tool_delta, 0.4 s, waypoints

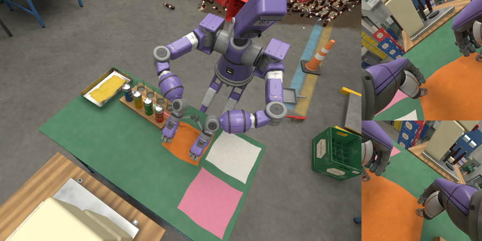R 7 983 487, 1 100 1, -54 1 -84, 13, tips 14 33 124, 21 61 126, 4 61 125, -12 61 122. L 137 983 402, 0 100 0, 54 0 84, 13, tips 15 -32 125, 21 -61 125, 4 -61 125, -13 -62 122. Base. Camera 1035, 5 85 53, 100 -6 0

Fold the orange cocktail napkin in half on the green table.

R499500500500500500501t500500500i500500500m500500500r500500500 L500500500500500500499t500500500i500500500m500500500r500500500 B473500500
